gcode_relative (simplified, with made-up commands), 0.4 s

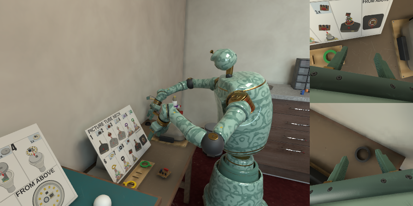R 655 -262 67, 46 21 -87, 41 -91 0, 66. L 556 216 139, 39 -31 -87, -61 -79 1, 65. Base. Camera 431 1243 665, 11 -95 -30, -99 -12 0

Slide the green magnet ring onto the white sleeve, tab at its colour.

T2 G91 G1 X28.6 Y72.9 Z-44.0 A-0.9 B-1.5 C14.5 S64.7
